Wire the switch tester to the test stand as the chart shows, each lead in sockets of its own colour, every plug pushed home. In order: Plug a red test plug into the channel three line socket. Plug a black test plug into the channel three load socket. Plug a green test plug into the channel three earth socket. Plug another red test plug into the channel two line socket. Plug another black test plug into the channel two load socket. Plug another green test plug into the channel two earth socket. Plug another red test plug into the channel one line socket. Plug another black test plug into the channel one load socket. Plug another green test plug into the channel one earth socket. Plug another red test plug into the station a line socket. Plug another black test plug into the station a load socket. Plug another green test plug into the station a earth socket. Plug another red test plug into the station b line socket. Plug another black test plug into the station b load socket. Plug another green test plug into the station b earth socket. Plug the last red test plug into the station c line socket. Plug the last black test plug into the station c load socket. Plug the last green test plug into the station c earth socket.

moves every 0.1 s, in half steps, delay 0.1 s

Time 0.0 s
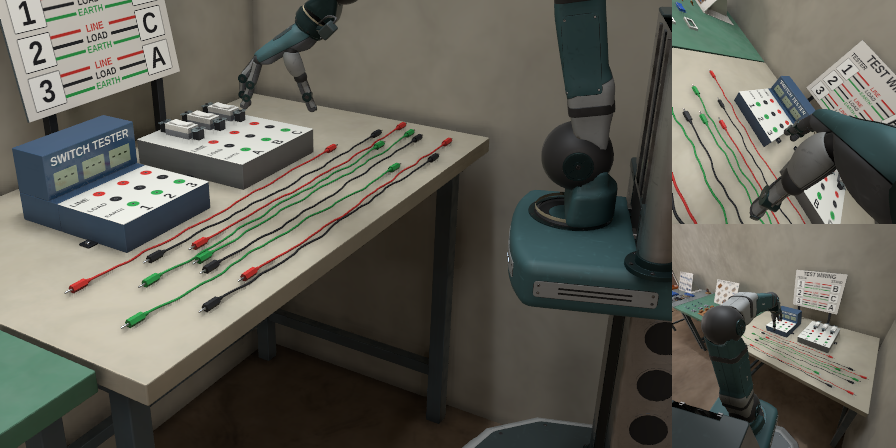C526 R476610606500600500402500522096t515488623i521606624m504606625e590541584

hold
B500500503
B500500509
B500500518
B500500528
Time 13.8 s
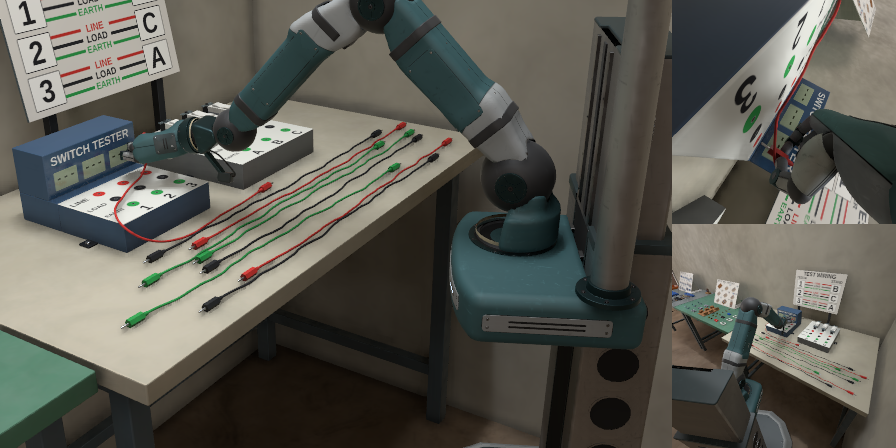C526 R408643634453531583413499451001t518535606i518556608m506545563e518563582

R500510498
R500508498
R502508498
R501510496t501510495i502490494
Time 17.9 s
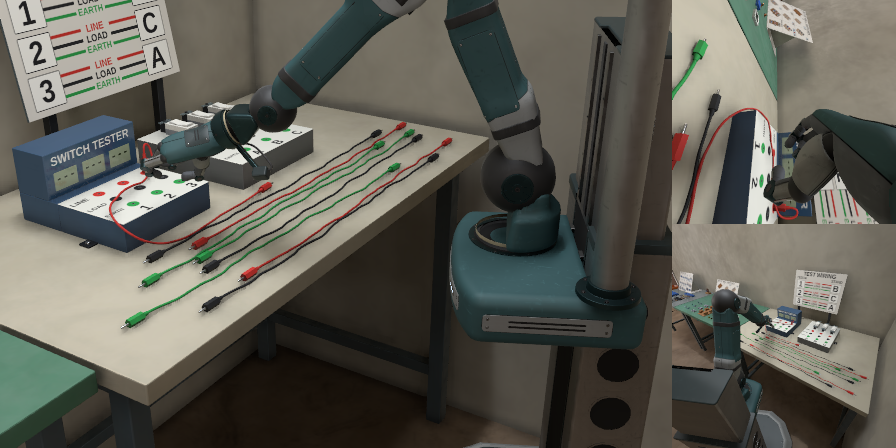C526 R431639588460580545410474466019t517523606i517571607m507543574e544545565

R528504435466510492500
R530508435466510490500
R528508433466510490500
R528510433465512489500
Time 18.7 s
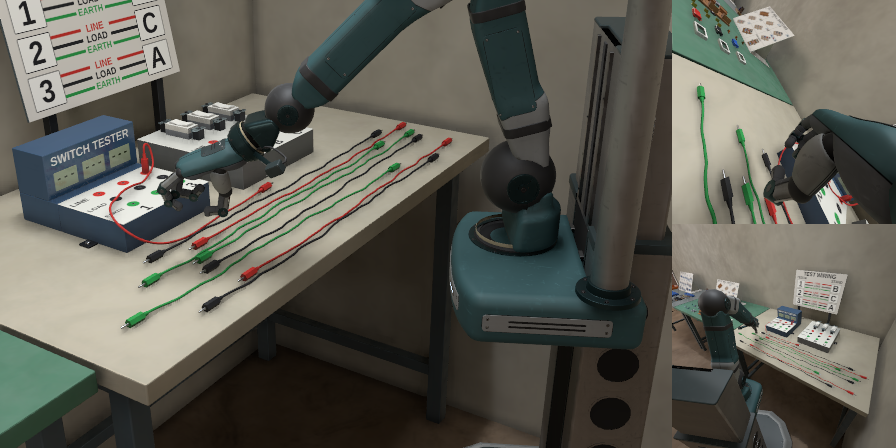C526 R444643559478597504403478496019t517523606i517571607m507543574e553543560

R529522431469514486500
R531526429470514483500
R531532429472516481500
R529538431472516483500
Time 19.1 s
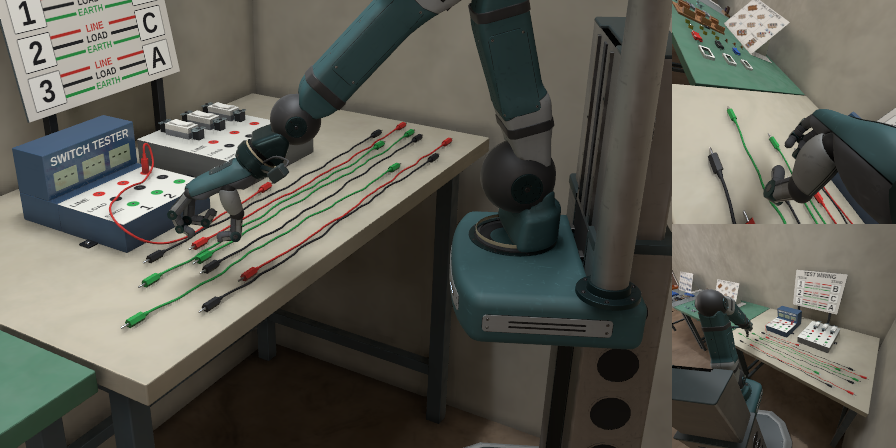C526 R451649543489598484401490511019t517523606i517571607m507543574e552543558

R527552440477514484500
R521560451483510487500
R513540471490506492500
hold
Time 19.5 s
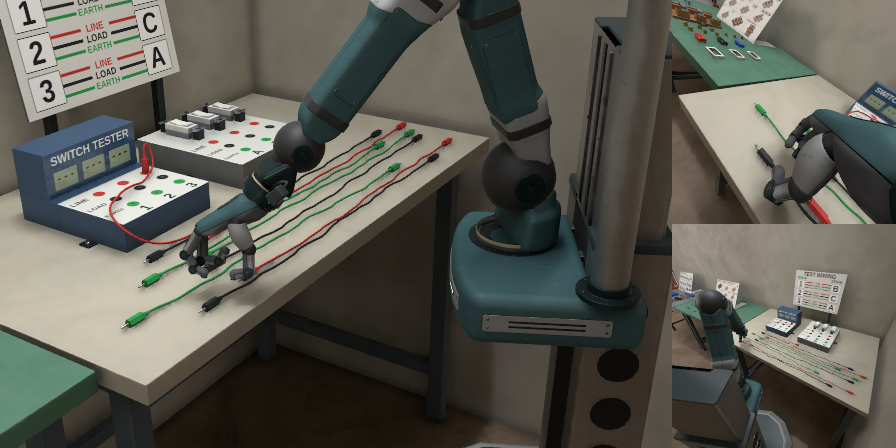C526 R457660531497595470402504522019t517523606i517571607m507543574e546545555

R502500498
hold
hold
hold
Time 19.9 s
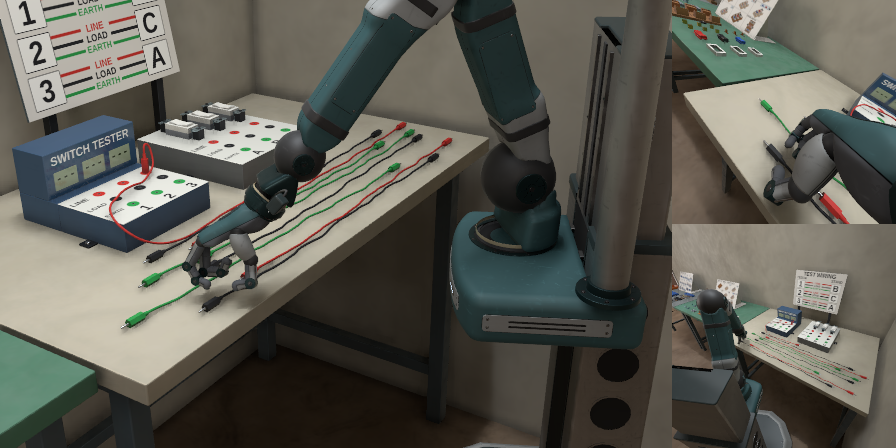C526 R457661531497595469403504522019t517523606i517571607m507543574e545545555

R487516496498500502500t500503500i500495500
R476530494
R483534495t500503500
R496528499t501503500i501495500
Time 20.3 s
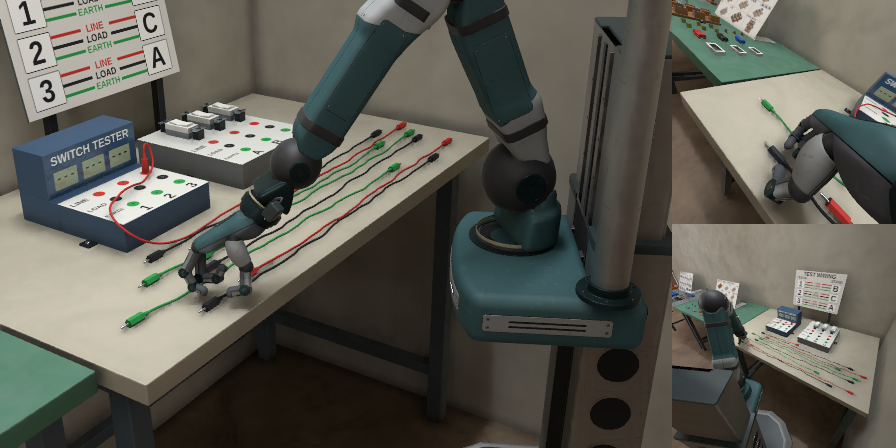C526 R454665530496595468403504522015t517525606i517567607m507543574e539547554

R500516502
Rt500503500i500496501
R502506500500500500500t500503500i500496501
Rt500503500i500496501
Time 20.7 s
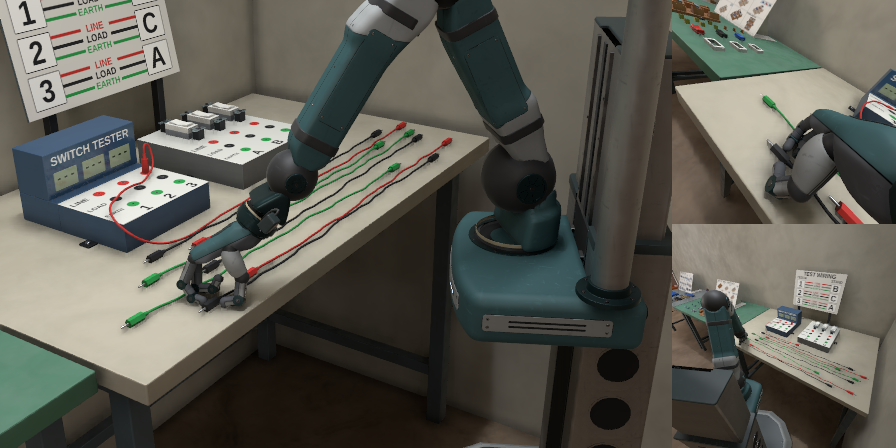C526 R453667530495595468403503522010t518528606i518562607m507543574e538548554

Rt500503500i500496501
Rt500504500i500496501
Rt500502500i500500501
Rt500503498i500497498m500500499
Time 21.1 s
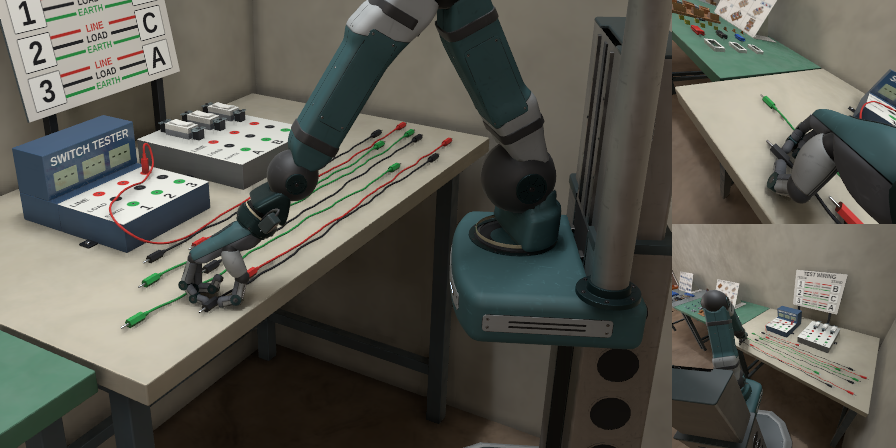C526 R453667530495595468402502522004t518531607i518558608m507543574e538548554

Rt501508496i502493496m500500497
Rt501511494i502489494
Rt501510495m500500497
R502500502t501512494i502487494m500500497
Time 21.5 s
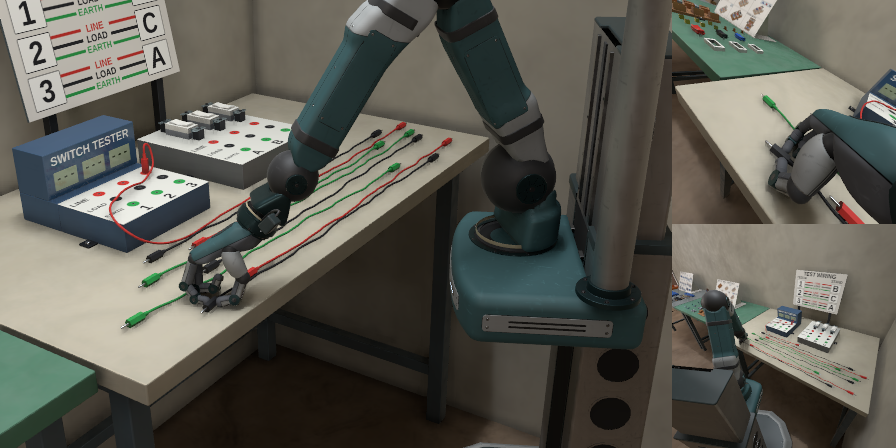C526 R453667530495595468403503522002t518534605i519557606m507543571e537548554

R500474508502498502500t502514493i503485492m500500497
R495440517507496505500t502513494i503486493m500500497
R487424537512492510500t501509496i501490495m500500497
R481424557519488515500t501505498i501494497m500500497
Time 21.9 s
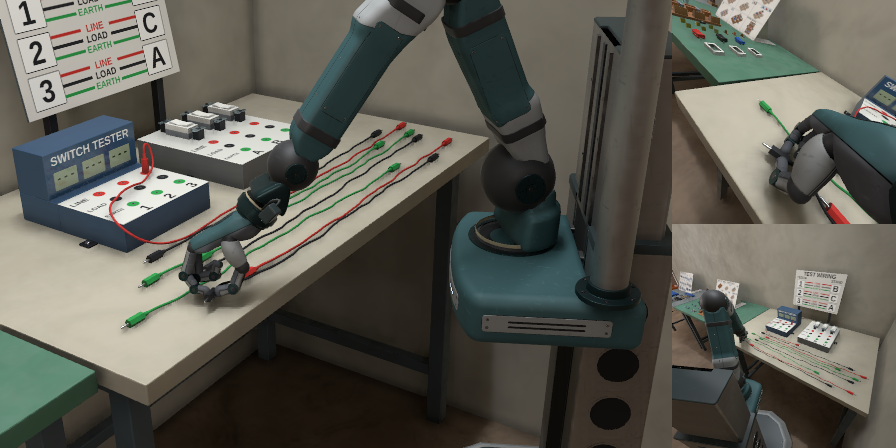C526 R453659533493596472402499520000t518534606i519556607m507543568e546545556

R475436568525486515500m500500497
R473450572527486515500t501506497i501493496m500500497
R474462574529486515500t501508495i502492494m500501498
R474468574530486517500t501510494i502490493
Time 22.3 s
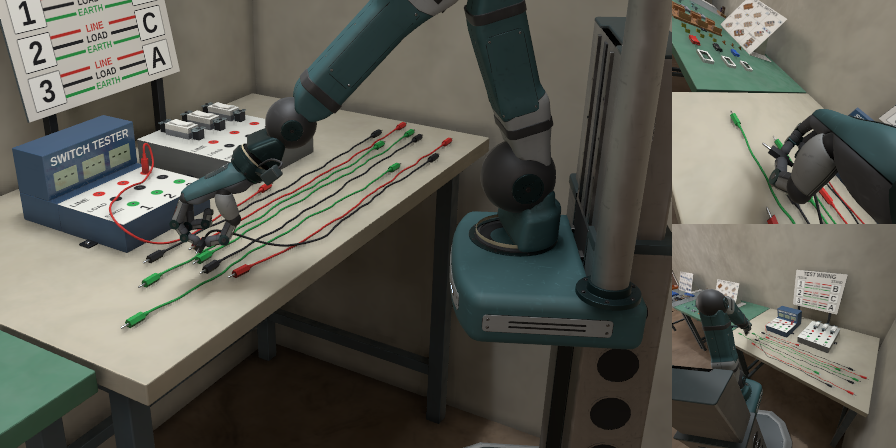C526 R447646548484598489401485508001t518534606i519556608m507543564e552543559

R474474574531488514500t501512494i502488492m500501499
R473478572531488514500t501513493i502487491
R473482572531488512500t502515492i503485490
R475484572533490512500
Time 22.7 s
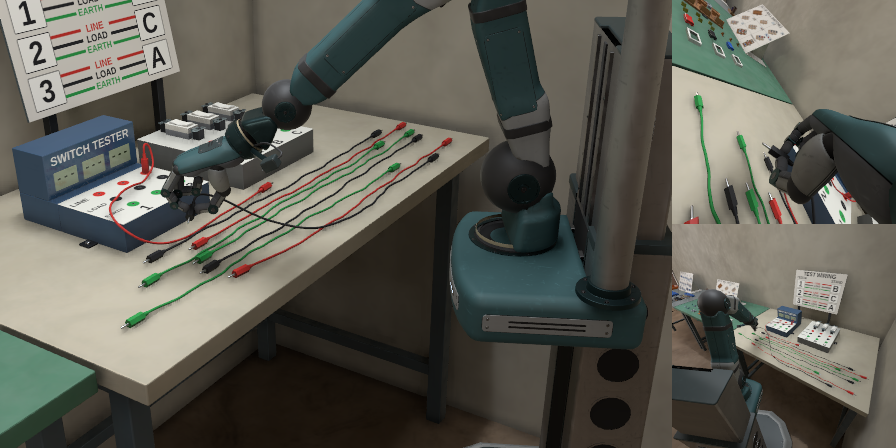C526 R441640564474596510404474493001t518535606i519556607m507545563e552543561

R475486570533490510500t502517491i503483489
R477488568534490510500
R477492570534490510500
R477494570534492508500
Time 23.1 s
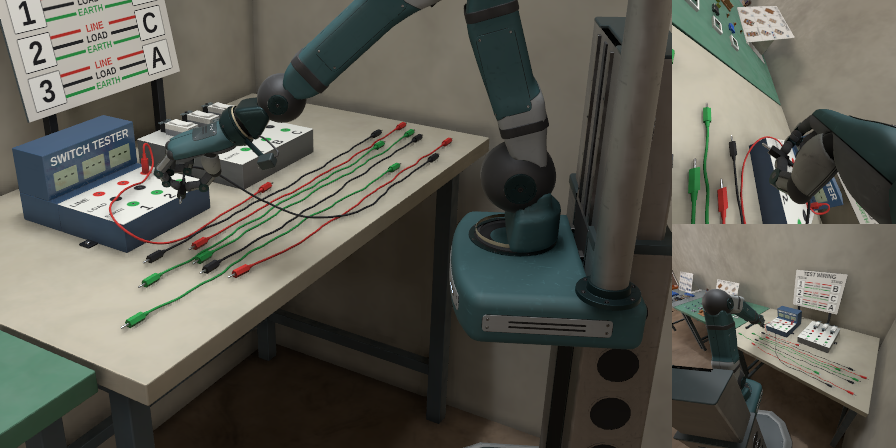C526 R435637580465588531407471479001t518535606i519556608m507545563e548544564

R477494568534492508500
R476496566536492507500
R476498566536492505500
R476500566536494505500
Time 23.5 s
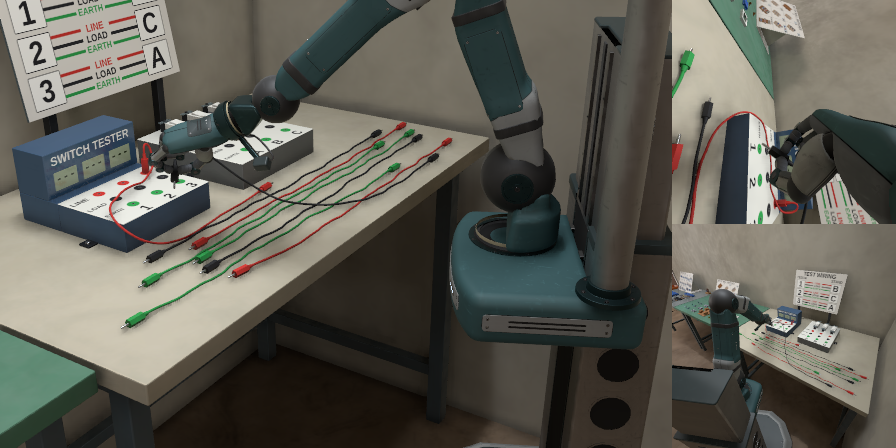C526 R429636595459576551410474465001t518535606i519556608m507545563e543546567

R476502566536494505500
R476504566535496503500
R476504566535496503500
R478508563537496503500t502515492i503484489
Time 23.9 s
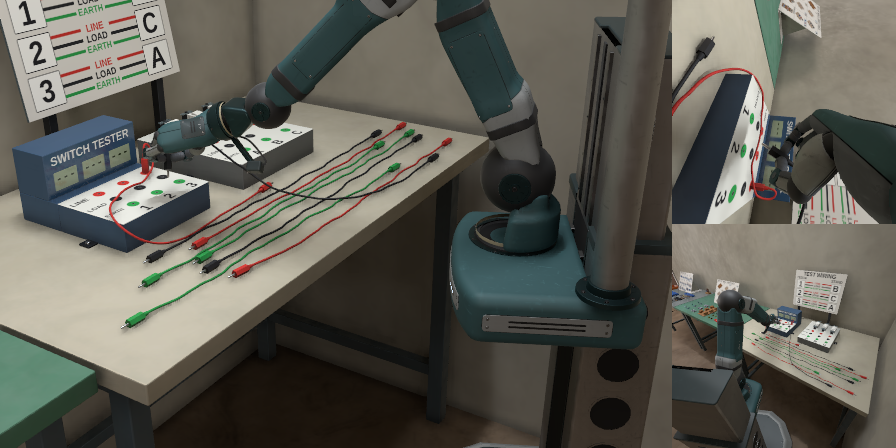C526 R424636610454559567412482456001t518535606i519556608m507545563e535549571

R478510563537496501500t502517491i503483488
R477514562535498501500
R480522555531498500500t502515492i503485489
R485528546527500501500t503517491i504483488
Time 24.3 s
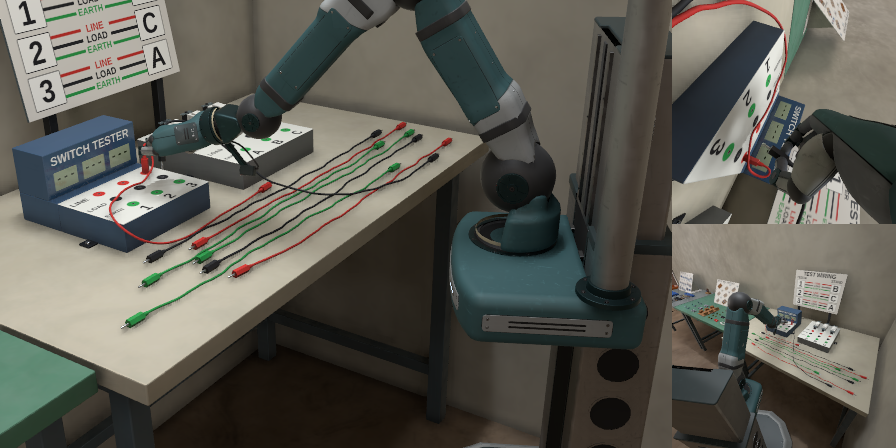C526 R419638624452539579413495450001t518535606i519556608m507545563e527555577

R491520528516500501500t502515492i503484489
Rt502511495i502487492m500501499
Rt502507497i502491495
Ri501491494
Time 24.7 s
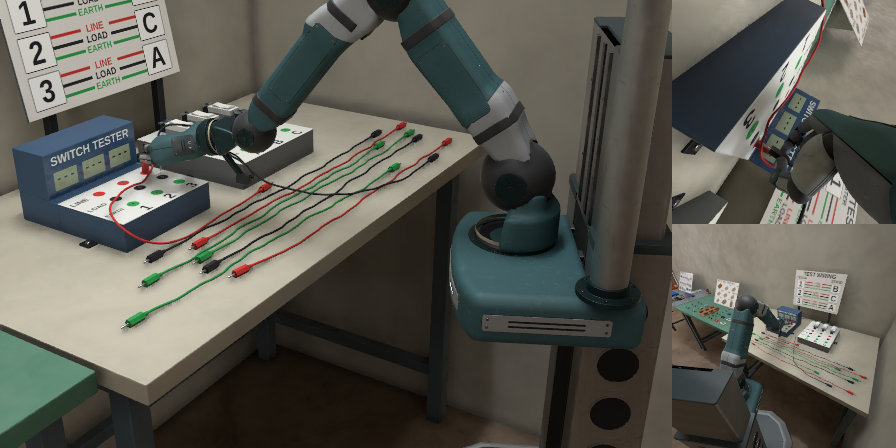C526 R417641629452530582414500450001t518535606i520556608m507545562e524558579

Rt501507497
hold
hold
R496506501
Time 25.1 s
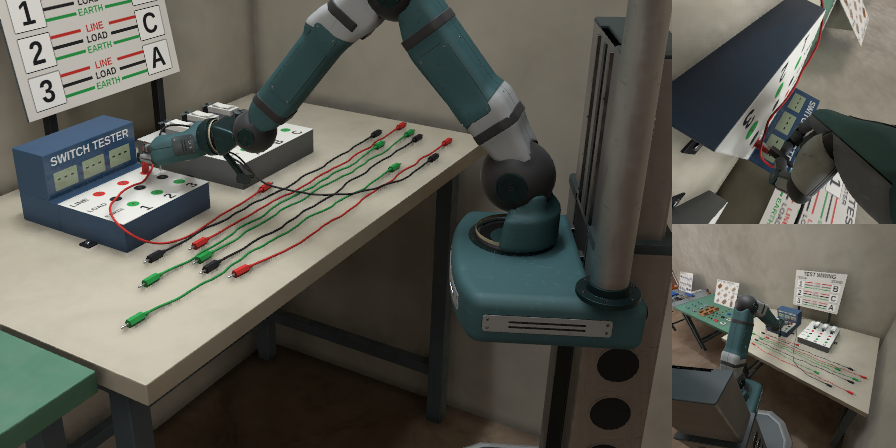C526 R417641629452531582414499450002t518534607i519556608m507546562e524558579

R492512502
R494514501
R500510498
R502508498
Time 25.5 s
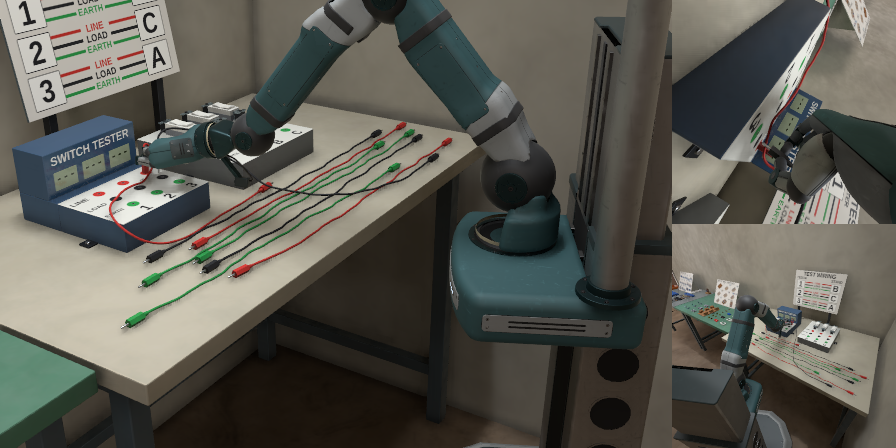C526 R416643629452531582414499450002t518534607i519556608m507546562e522559579

R502508498500500500500
R502508498
R503508495t501509496i502491494m500500501
R505510493t502510495i503489493
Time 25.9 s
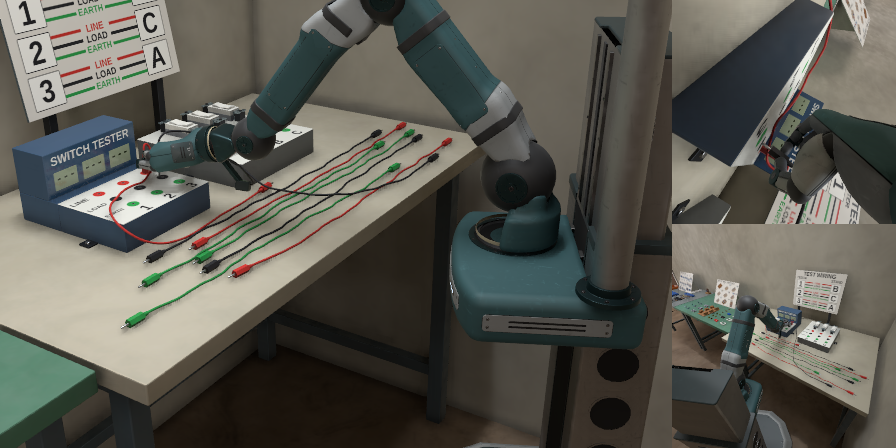C526 R416644628452530582414499449002t518534607i519556608m507546562e521559579

R505512493t502512494i503487491
R503512495500500498500t502514493i503486490
Rt503515492i504484489
Rt504517491i504483488
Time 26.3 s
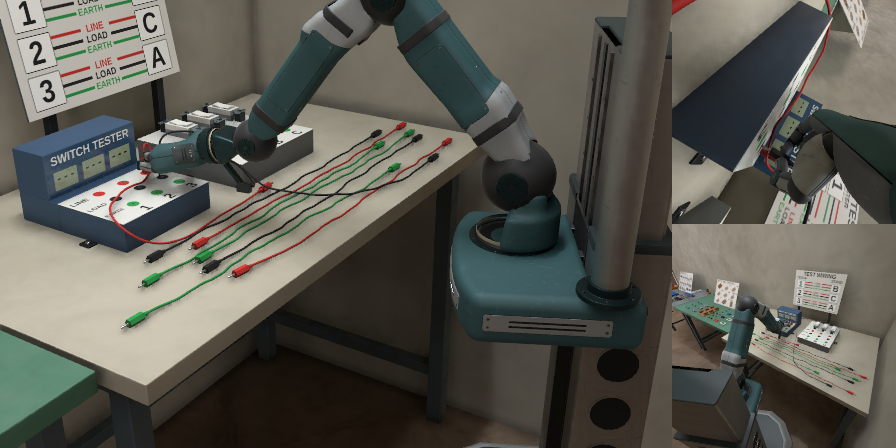C526 R417644627451530582414499449002t517534606i519556608m507546563e521559579

Ri504483487
hold
R502510500
R500508502
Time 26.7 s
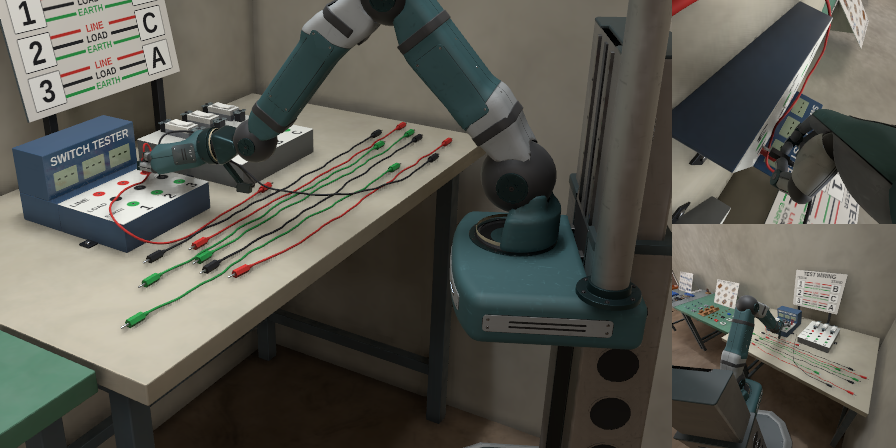C526 R417644627451530582414499449001t517534607i518556608m507546563e521559579

R499506504
R497506505
R497502507
R499492504
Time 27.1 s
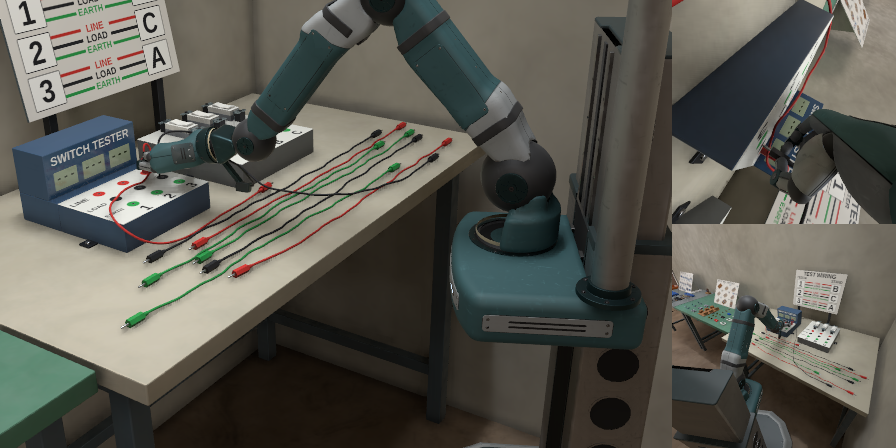C526 R416644628452531582414499449001t517534607i519556608m507546563e521559579

R500482502
R500484500t503515492i504485489
R500494500t503511495i503488492m500500499
Rt502507497i502492495
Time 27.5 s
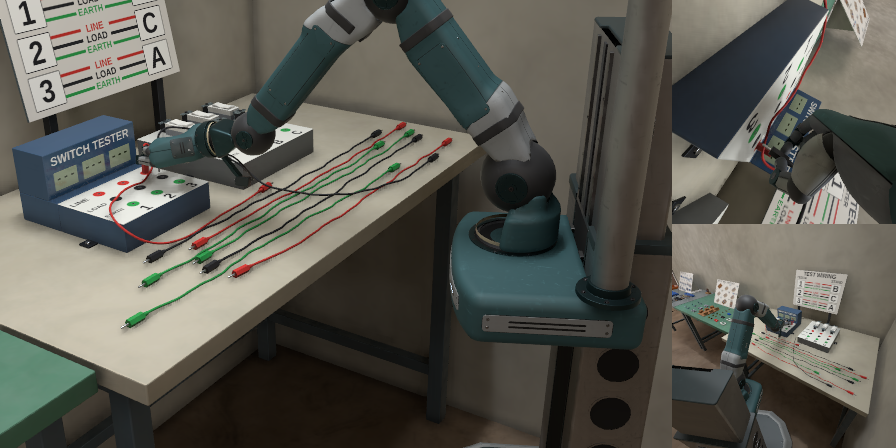C526 R416642628452531582414500450001t518534607i519556608m507546563e523558579

hold
hold
Ri501491494m500500501
hold
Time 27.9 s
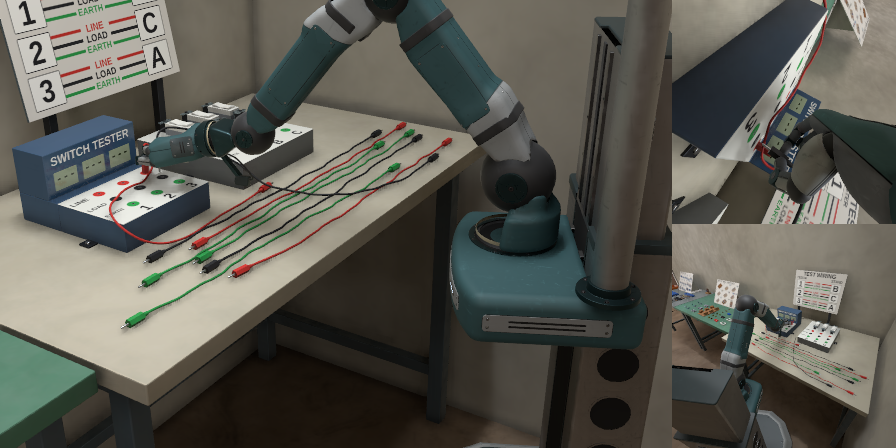C526 R416642628452531582414500450002t518534607i520556608m507546562e523558579

R502500502
R506504501
R508506498500500500500
R506510499
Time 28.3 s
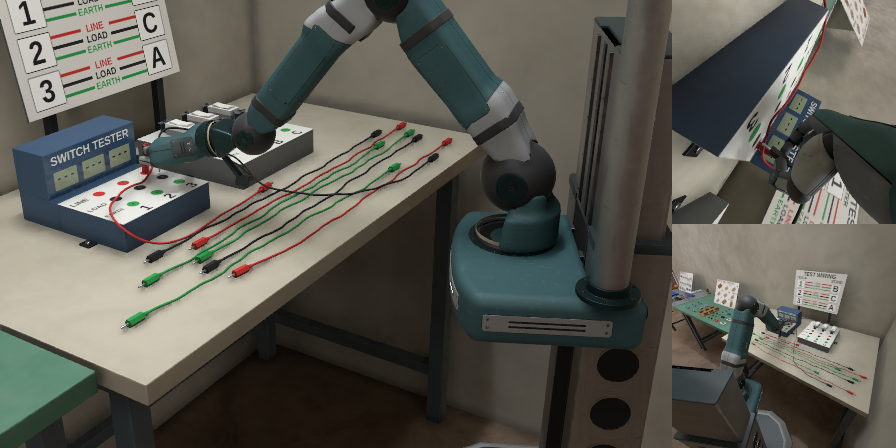C526 R417642628452531582414500450002t518534607i519556608m507546563e523558579

R502510500
R500510500
R500508498
R499506496
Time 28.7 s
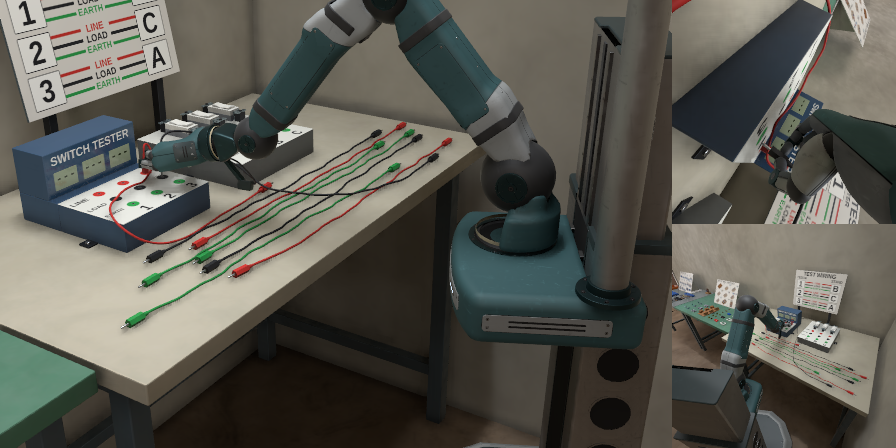C526 R417644628452531582414500450002t518534607i519556608m507546563e522559579

R499508496
R499508496t502509496
R499508496500500500500t502511495i502490493
Rt503513494i503488492
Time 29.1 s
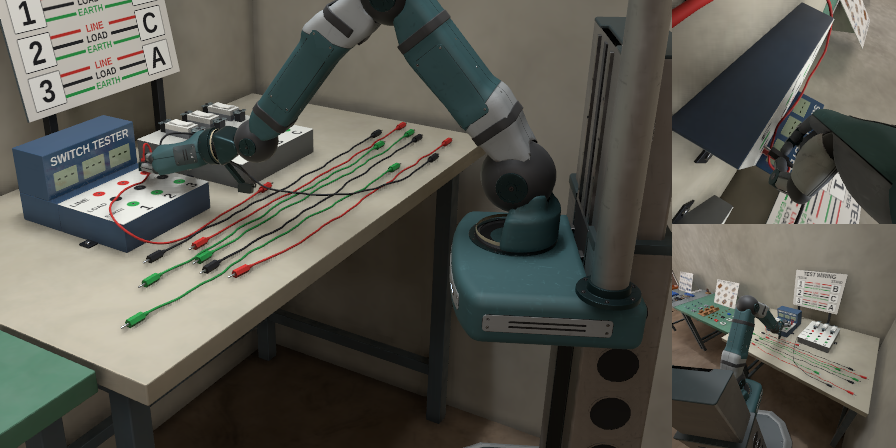C526 R417645628452531582414499449002t518534607i519556608m507546563e521559579

Rt503514493i503486491
R500504498500500500500t503516492i503485490
Rt504518490i504484488
R500506500t504519489i504483487
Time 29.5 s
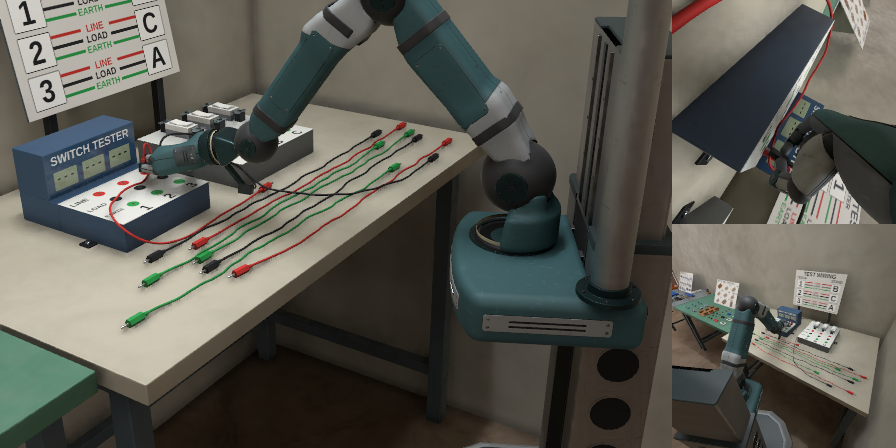C526 R417645627451530582414499449002t518534607i519555608m507546563e521559579

R500510500498500498500t504520488
R500514500
R500520500497500496500
R500526500
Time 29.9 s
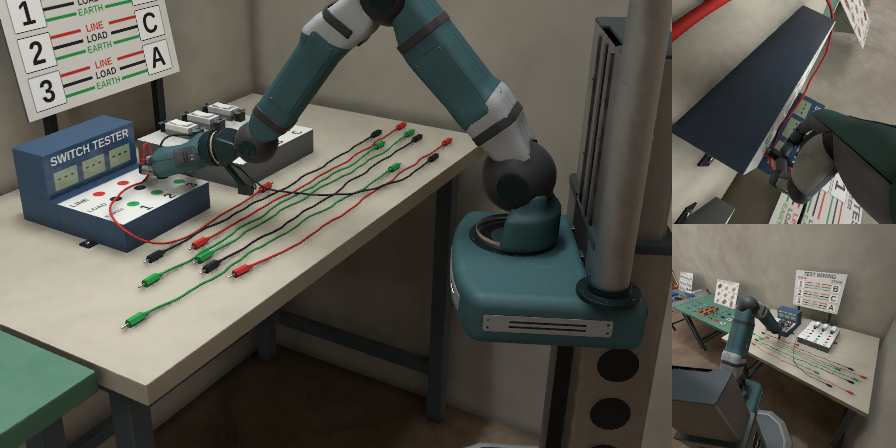C526 R417646627452531582414500449002t517534607i519556608m507546563e521560579

R500528500498500498500
R500528500t504520488i504482488
hold
hold
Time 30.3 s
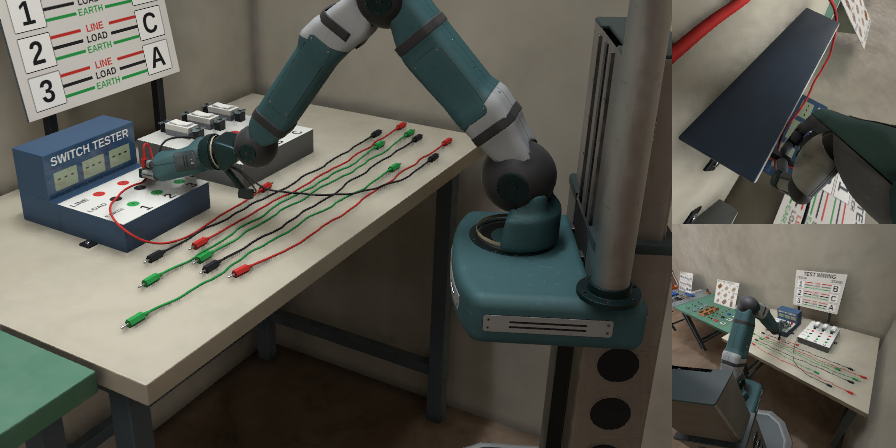C526 R417648627452532582414499449002t515534606i519556608m507546563e520561580

hold
R500508502t504516491i503485490
R500500502t502506497i501494497
R500498500t500499500i500501500
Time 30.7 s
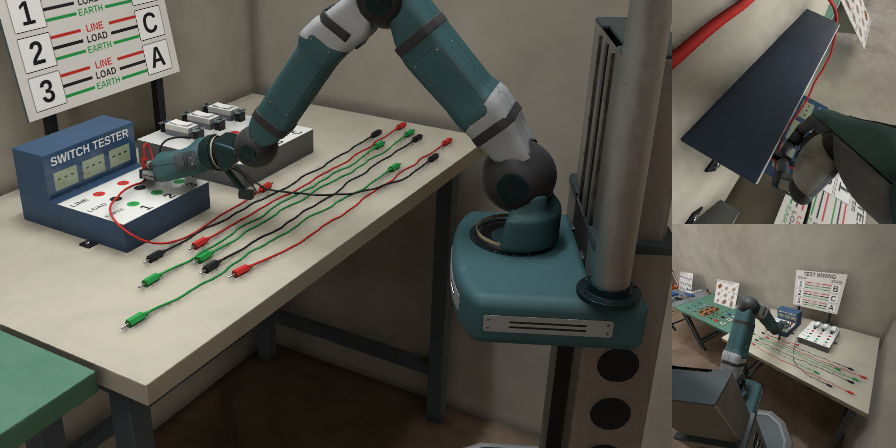C526 R417648627452533581414500449001t515534606i519556608m507546563e520560580

R500498500t500496501i500503500
R502496498t499494501i499505500
R505494493t499486500i498516499m500499505
R513488481500498500500t501491499i498513499m500499506
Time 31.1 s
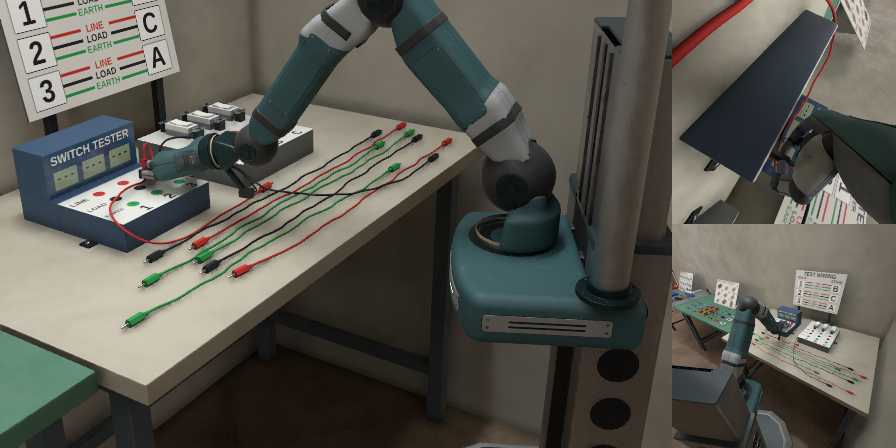C526 R418648627452533581414500449008t515530607i518560608m507546563e521559579

R518482466498496500500t502495499i499508499m500500506
R522470445486496501500t502501500m500500506
R523460428475496499500m500499505
R521466420467498498500t501501500m500499504
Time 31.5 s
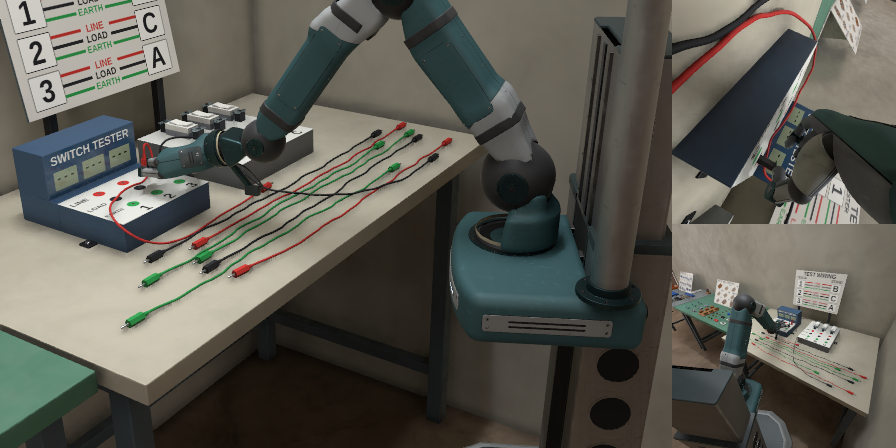C526 R422643617450538578415496447020t516523607i517571607m507545571e529553573

R514478424463500499500
R508486427463502497500
R508492427462502495500
R508494427462504495500
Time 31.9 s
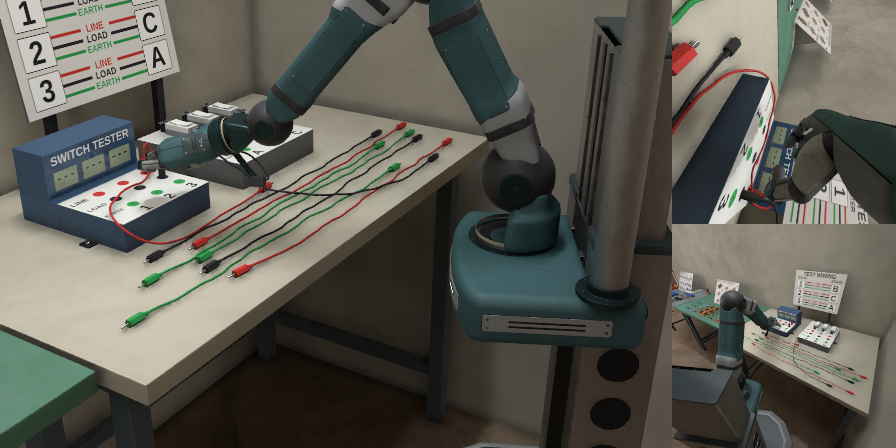C526 R425639600451558564415483450019t517523606i517571607m507544574e537548568

R507496429462504495500
R505498430462504493500
R505500430464506493500
R505502430464506491500
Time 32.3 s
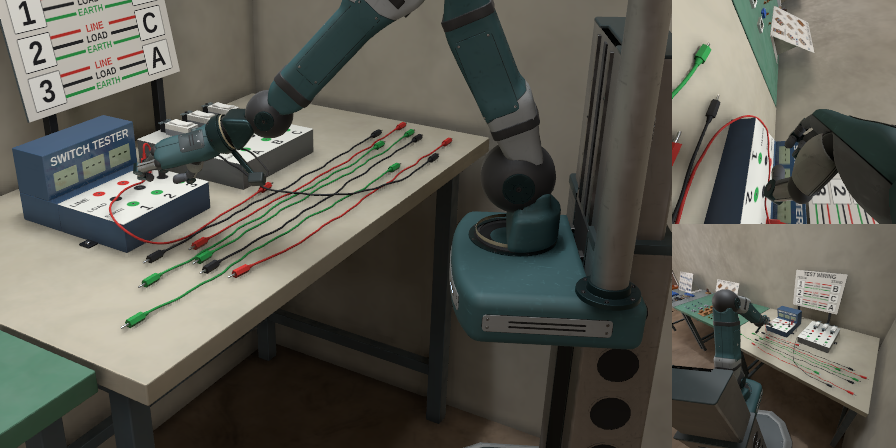C526 R427639584455576547412474460019t517523606i517571607m507544574e541546564

R504502428464508491500
R504504428464508491500
R505506430465510489500
R503508430465510489500
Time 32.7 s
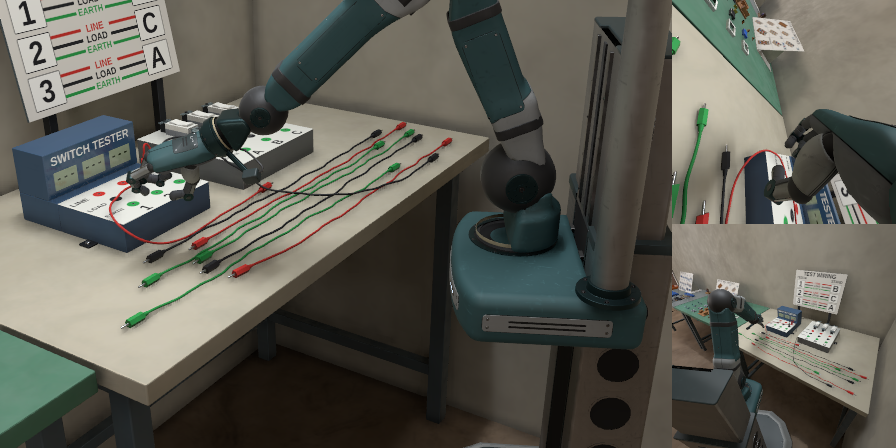C526 R428640568464589527408471473019t517523606i517571607m507544574e542546562

R503510430465512489500
R503512430467512486500
R505514430469512486500
R504516428469514486500
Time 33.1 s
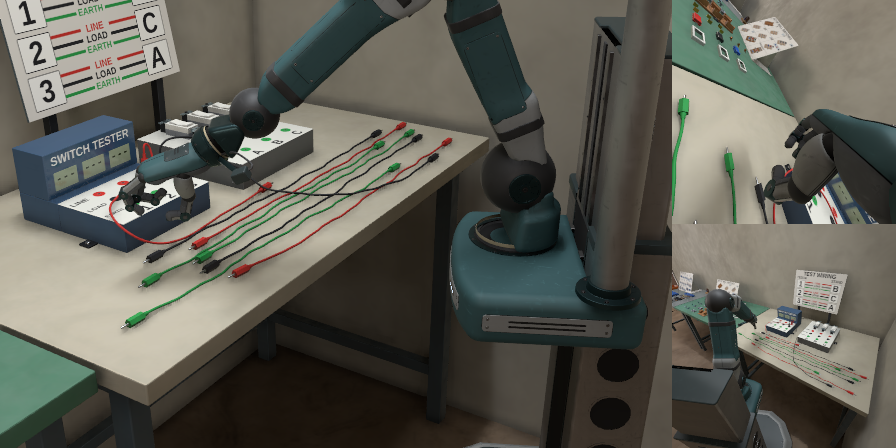C526 R429643553474596505404475489019t517523606i517571607m507544574e540547559

R502518428468516484500
R503522430470516483500
R502524428470516483500
R504530426472518483500
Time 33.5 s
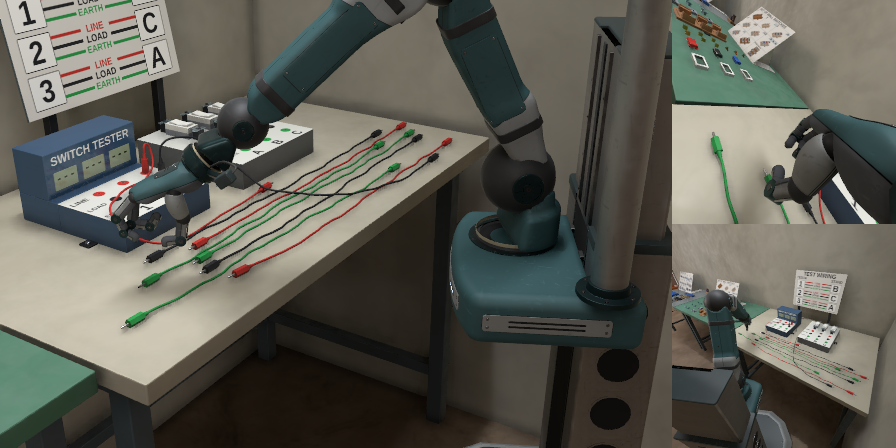C526 R430647537485598485401486505019t517523606i517571607m507544574e536548555

R503538430474518483500
R502554438478516484500
R502560449483514487500
R502540471491508494500
